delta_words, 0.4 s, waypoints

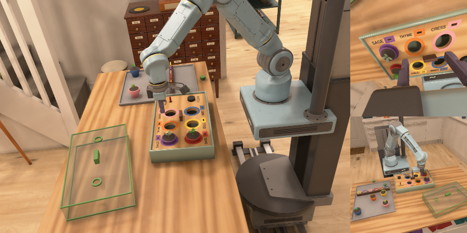R -117 616 940, 0 100 0, 1 0 100, 68. Base. Camera 760, -6 57 82, 99 11 0

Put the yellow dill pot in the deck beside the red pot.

R left 21 down 19 away 141 tipaway 0 B500500500
